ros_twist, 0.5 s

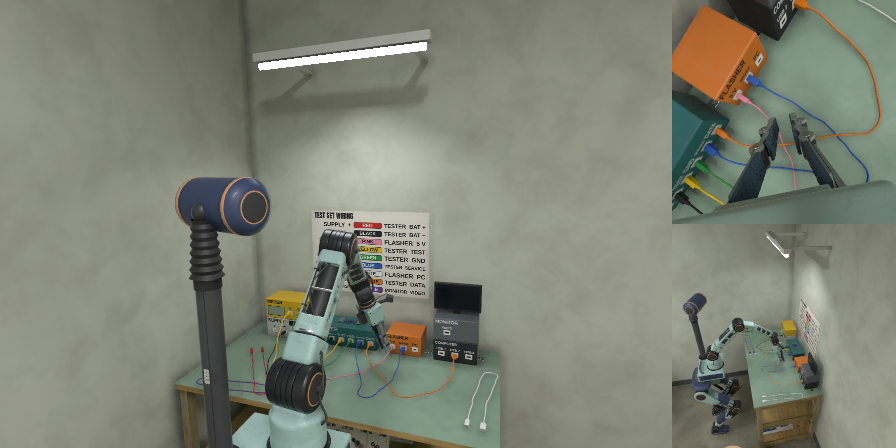R 647 -40 835, 28 -25 -93, -69 -72 -1, 22. Base. Camera -753 -421 1510, 92 37 -15, 37 -93 -3

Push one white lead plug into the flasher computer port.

twist: {linear: {x: -0.129, y: -0.167, z: -0.001}, angular: {x: -0.01, y: 0.00, z: -1.38}}
gripper: {position: 0.022}
cmd_vel: {linear: {x: 0.000, y: 0.000}, angular: {z: 0.000}}
